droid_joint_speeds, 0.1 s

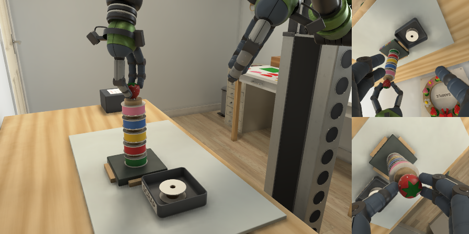R joints -32 48 39 8 -65 161, 632 130 229, -18 -22 -96, -62 -73 28, 28, tips 0 -25 145, 12 21 146, -12 20 145. L joints 25 -4 124 3 -74 -146, 502 352 299, 33 -29 -90, 65 76 0, 76, tips 0 47 145, 12 -46 147, -12 -46 147. Torso joints 835. Base. Camera 808 758 388, -39 -85 -34, -91 42 0

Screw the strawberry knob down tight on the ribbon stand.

[0.00, 0.03, -0.05, 0.62, -0.53, -2.07, 0.74, 0.000, -0.018, 0.001, 0.000, 0.015, 0.001, 0.000, 0.013, 0.000, 0.00, 0.00, 0.00, 0.00, 0.00, 0.00, 0.40, 0.000, 0.000, 0.000, 0.000, 0.000, 0.000, 0.000, 0.000, 0.000, 0.000, 0.000, 0.000, 0.00]
